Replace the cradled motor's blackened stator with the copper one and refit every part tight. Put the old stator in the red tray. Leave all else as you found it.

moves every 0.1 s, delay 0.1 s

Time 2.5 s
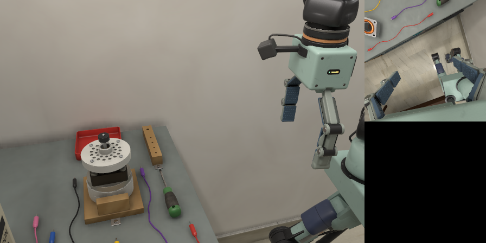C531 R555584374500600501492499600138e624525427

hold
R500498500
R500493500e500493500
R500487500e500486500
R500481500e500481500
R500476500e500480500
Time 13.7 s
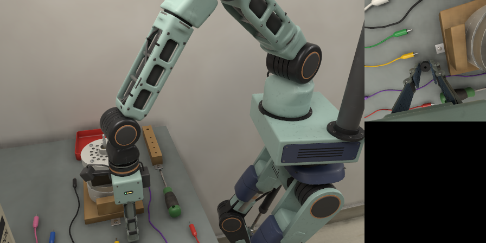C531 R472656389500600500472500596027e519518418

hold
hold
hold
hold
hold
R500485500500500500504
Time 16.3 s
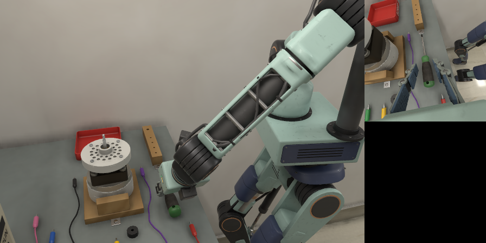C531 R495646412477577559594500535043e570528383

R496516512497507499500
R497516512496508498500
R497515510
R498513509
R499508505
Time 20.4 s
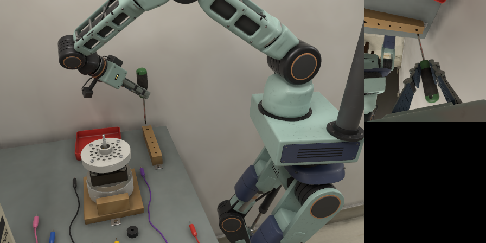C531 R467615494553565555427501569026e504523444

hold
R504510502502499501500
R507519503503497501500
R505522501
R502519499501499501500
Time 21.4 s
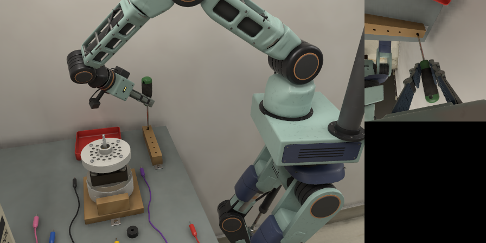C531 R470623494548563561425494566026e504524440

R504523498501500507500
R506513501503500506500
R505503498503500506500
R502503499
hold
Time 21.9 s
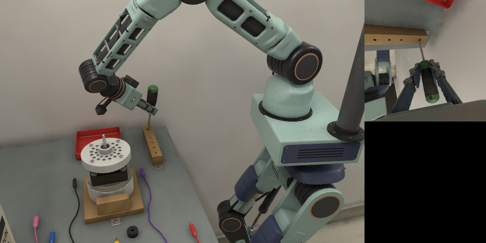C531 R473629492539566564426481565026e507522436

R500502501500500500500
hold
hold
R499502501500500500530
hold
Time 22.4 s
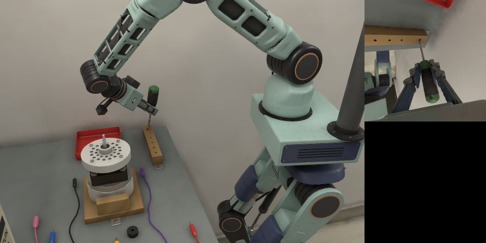C531 R473629492539566565426480565026e507521436

hold
R500500500
hold
hold
hold
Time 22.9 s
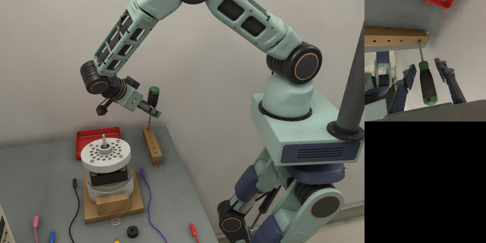C531 R473630492539566565426480565056e507522436

hold
R494490490
R489478482
R491464485500501501500
R497456494499504503500
R503460500496512510500
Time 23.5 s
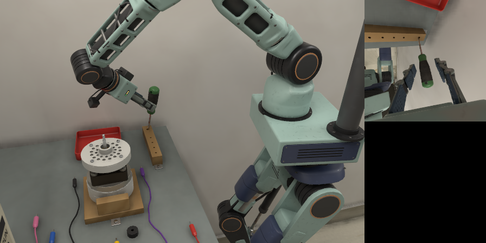C531 R470618487539566564427479566056e510518435

R506471502494521518500
R507483503493526522500
R507490503493528523500
R508495503493528523500
R507495503493529523500
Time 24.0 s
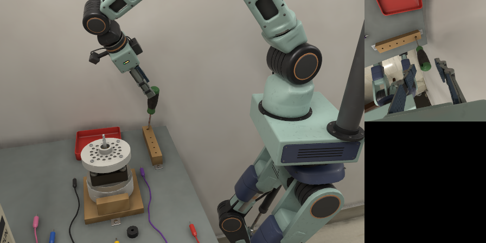C531 R473607488533586540471469591056e524504445

R507494503494530522500
R507493503494531522500
R507493504494532521500
R508493505494532521500
R507494504495532521500
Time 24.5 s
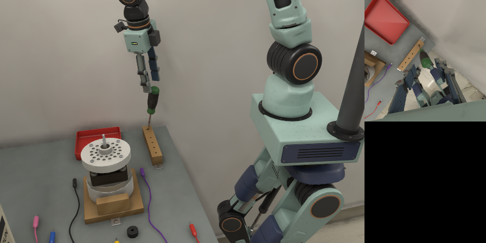C531 R477603490509598516537482591056e542492454

R508494503495531520500
R507494503495528517500
R505495503496521513500
R502498502498512507500
hold
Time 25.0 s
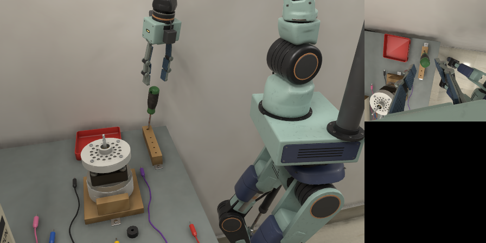C531 R481601491483598509577508563056e563487461

R499500500500500500500
hold
R500502500500498500500
R498516500502493499500
R495531501504488499500
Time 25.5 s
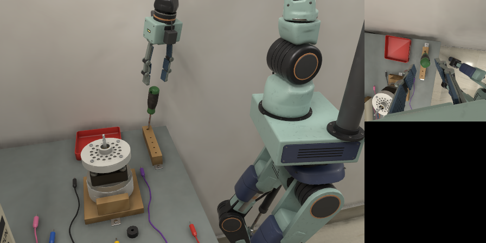C531 R481602492482598509577508564056e564486461

R492544502503490499500
R491549504501496500500
R492544506
R495532504
R498517502
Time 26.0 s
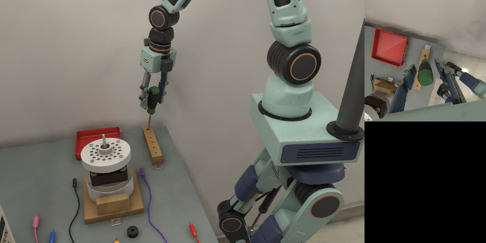C531 R477624493483598511570505572056e544491457

hold
R500500500
hold
R500500500500500500460
R500500500500500500460
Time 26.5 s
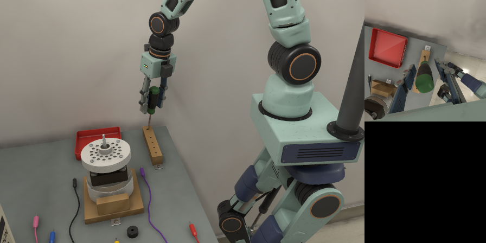C531 R476627494482598511570505572056e540493458

R500500500500500500460
R500500500500500500460
R500500500500500500470
hold
hold
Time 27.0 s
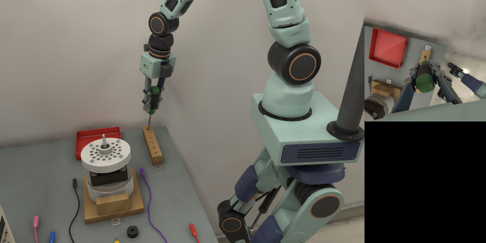C531 R476627494482598511570505572026e540493458

hold
R503486499
R504471497
R505459494500501500500
R503456490500503499500
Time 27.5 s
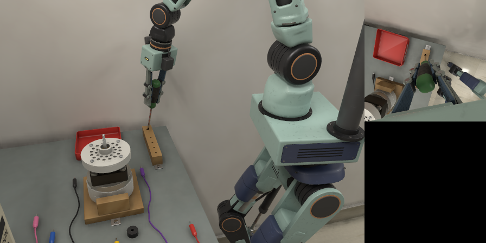C531 R477619493482598511570505572026e546491457

R497461478498509498500
R490469465497515497500
R486475458497517497500
R485477456496518497500
R486478457495518498500
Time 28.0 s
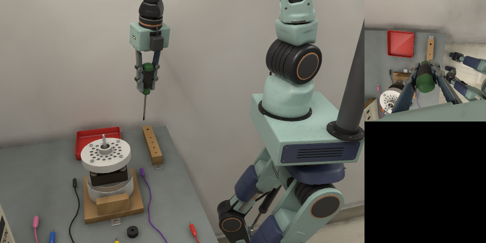C531 R473601477488599511584505554026e557488456

R486478457495518498500
R486477456496518497500
R486477457496518497500e489505483
R486477458496518498500e489505482
R486477457496518498500
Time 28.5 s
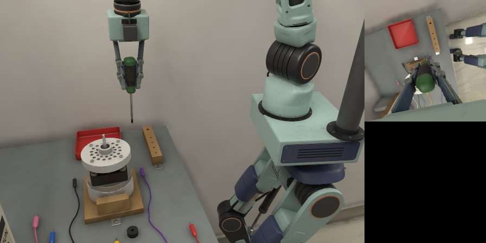C531 R466588454495600506597503522026e553489450

R486478458496517498500
R487481460496516498500
R490493468496513498500
R493506479497509499500
R496508491
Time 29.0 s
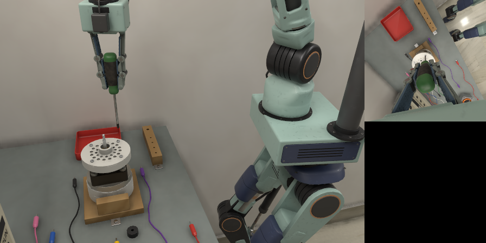C531 R460580434500600501600500494026e546493441

R499503498499501500500
hold
R500500501
R500501501500499500500
R500510502501492500500
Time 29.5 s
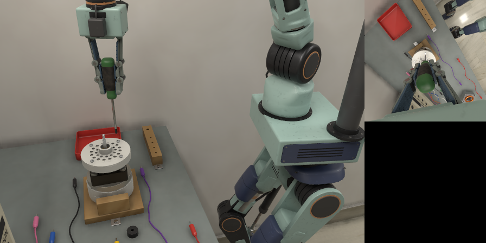C531 R459582432500600499600500491026e545494440

R501518503501485500500
R501518502500489500500
R500512502500492501500
R500506501500478501500
R499504500500459500500
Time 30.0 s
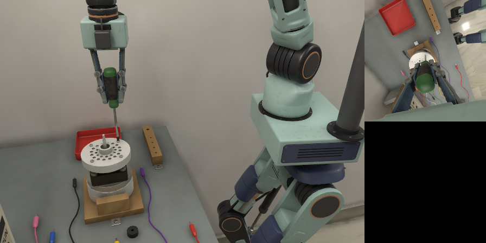C531 R459589433500600500599500512026e543494440

R499504500501449500500
R499504500501446500500
R499503500500447500500
R499503500500448500500
R500503500501447500500
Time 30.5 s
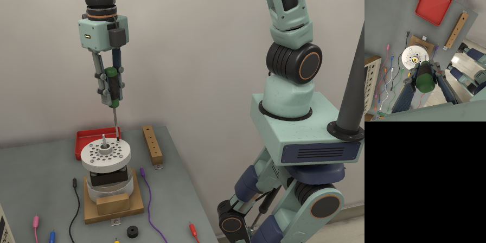C531 R458589433500600499549501587026e542494443

R500503499501447501500
R501503500501446500500
R500503500501447500500
R501503500501447500500
R501503501501447500500
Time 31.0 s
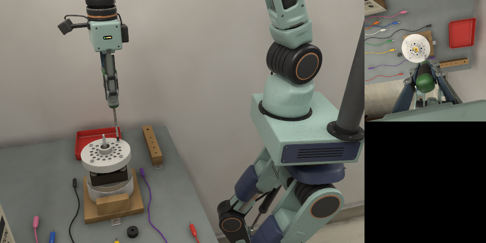C531 R458589432499600499455500589026e542493447

R501503501501447500500
R501503501501447500500
R501503501501447500500
R501503502501447500500
R501503502501447500500e499500501
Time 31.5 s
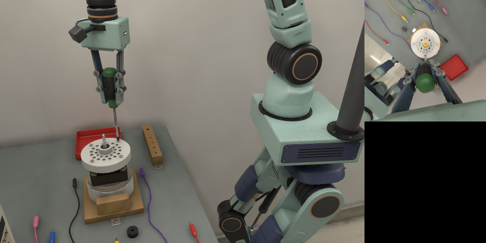C531 R459589432500600499401500512026e541493450

R501503502501447501500
R501503502502446501500
R501503502502447501500
R500503502501448501500
R500503503501447501500
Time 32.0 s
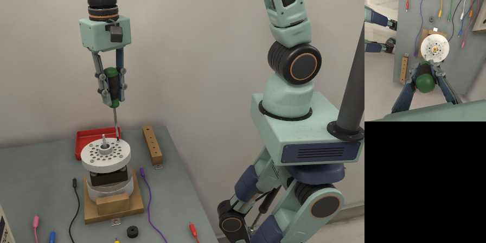C531 R460589432500600499435499424026e541493452

R500503503501447501500
R500503502501450501500
R500503502501468500500
hold
hold
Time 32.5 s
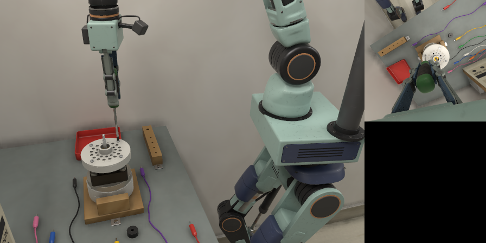C531 R460589433500600499506499400026e541493455

hold
R500500501501504500500
R500498501501511500500
R500497500501529500500
R499498500501546499500
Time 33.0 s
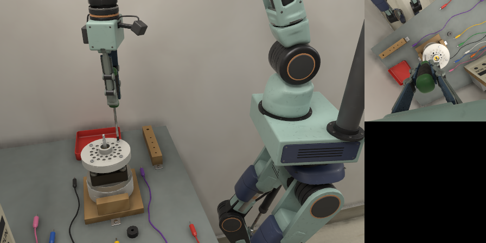C531 R460588433500600499493499400026e541492455

R499500499501554499500
R499500499500555499500
R499500499500556500500
R499500499500556500500
R499500500501555500500
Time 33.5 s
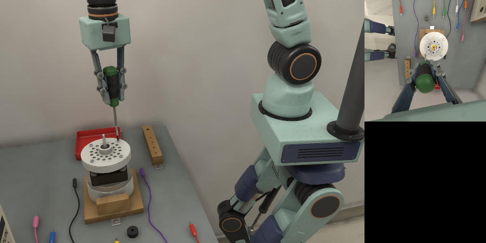C531 R459588432500600500412500452026e541493452

R499500500500556499500
R499500501500556499500
R499500501500556500500
R499500501501556500500e501501490
R499500501501556499500
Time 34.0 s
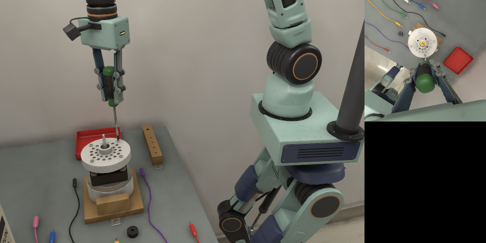C531 R459588432500600500415500552026e542493450

R499500500500556499500
R500500501500557500500
R500500501500556500500
R500500501500557499500
R500500501500556499500
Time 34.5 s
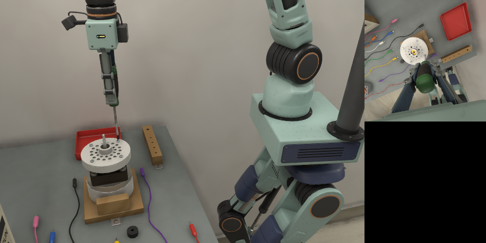C531 R458588433500600500503500600026e542493446

R501501501500555500500
R501501501500556500500
R501501501500557499500
R501501500500557499500
R501501500500554499500e502502490
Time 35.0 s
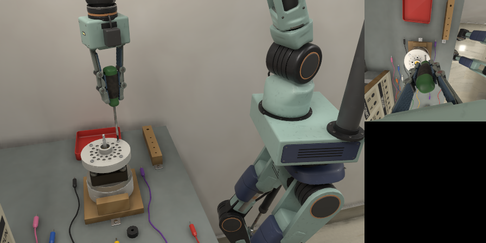C531 R459588434500600500588500548026e543493443

R501503500500541500500
R500506500500523500500
R499504501501490500500
R499504501501460500500
R499504500501445500500
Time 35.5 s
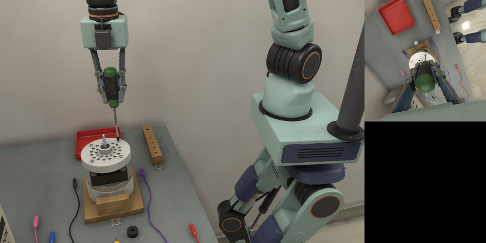C531 R459589433500600499599500517026e543494440

R499504501501442501500
R499504500501443501500
R499504500501443500500
R499504500501442500500
R499504500501442500500
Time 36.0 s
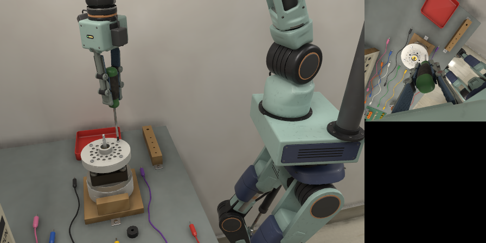C531 R459589433500600499535501594026e542494444

R500504500501443501500
R500503500501442501500
R500503501501443501500
R500503501501442500500
R500503501501443500500
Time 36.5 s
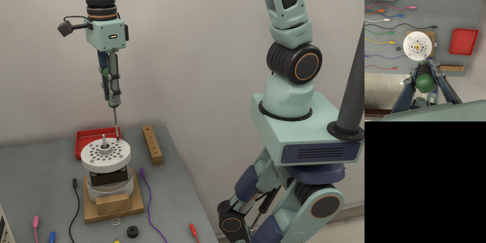C531 R459589432500600499437501577026e542493448

R501503501501442501500
R501503501501443501500
R501503501501442501500
R501503501501442500500
R501503502501442501500
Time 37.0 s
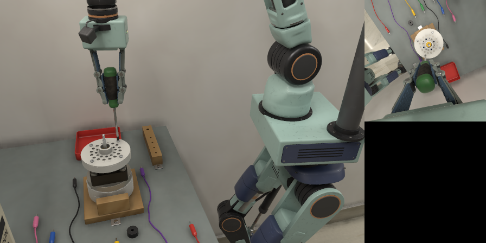C531 R459589432500600499401500484026e541493451

R501503502501441501500e500500502
R500503502501442500500
R500503502501443500500
R500503502501446501500
R501503502501466501500
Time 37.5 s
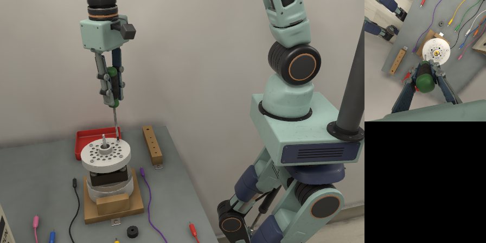C531 R460589432500600499465499406026e541493454

R500503502501487500500
hold
hold
R500500501501503500500
R500498501501510500500
